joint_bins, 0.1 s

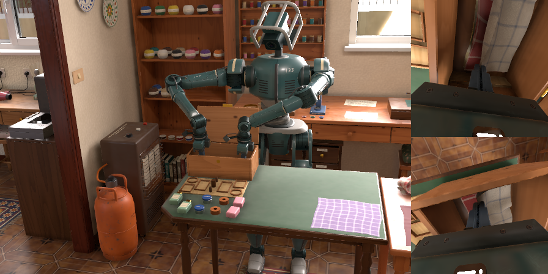R joints 82 75 -110 115 -98 71 -46, 329 -345 842, -14 2 -99, -99 5 14, 2. L joints 87 -12 -116 77 -77 61 -8, 342 -140 842, -15 -7 -99, -99 5 14, 2. Torso joints 422. Base. Camera 2376 179 1740, -91 -22 -35, -22 97 -5

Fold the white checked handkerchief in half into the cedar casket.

128 126 128 126 127 127 128 3 128 127 128 125 128 129 126 11 128 128 128 128
